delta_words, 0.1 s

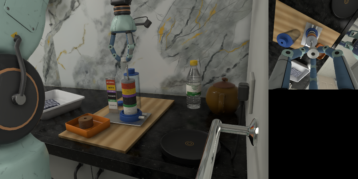R -40 101 795, -1 100 -2, -55 -2 -84, 30, tips 0 -23 146, 19 11 146, -21 12 146. Base. Camera 369, -2 28 96, 100 7 0

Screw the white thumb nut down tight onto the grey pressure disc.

R right 2 down 4 away 6 ccw 2 close 14t500509496i490494495m511494495
